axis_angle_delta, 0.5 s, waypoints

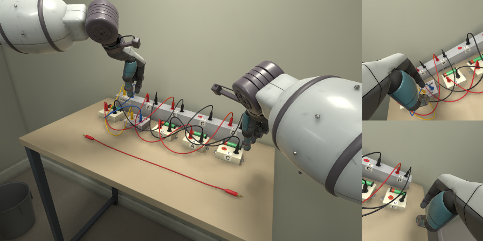R 832 -338 152, 10 -3 -99, 94 -31 11, 10, tips 21 37 153, 23 79 155, 9 55 92. L 845 96 208, 0 -1 -100, -100 -9 0, 9, tips 21 -37 153, 24 -79 155, 9 -54 93. Base. Camera 260 -314 483, 82 30 -48, 40 -91 11

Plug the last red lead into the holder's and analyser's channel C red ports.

right position: -5.0 1.5 -3.0; rotation: -0.96 0.17 0.20 25.3; gripper: 1.1; thumb: 0.0 0.0 0.0; index: -0.1 0.0 0.1; middle: 0.0 0.0 0.0
left position: -10.2 9.9 -5.4; rotation: 1.00 -0.07 0.04 25.2; gripper: 0.9; thumb: 0.0 0.0 0.0; index: 0.0 0.0 -0.1; middle: 0.0 0.0 0.0
base: 0.0 0.0 0.0
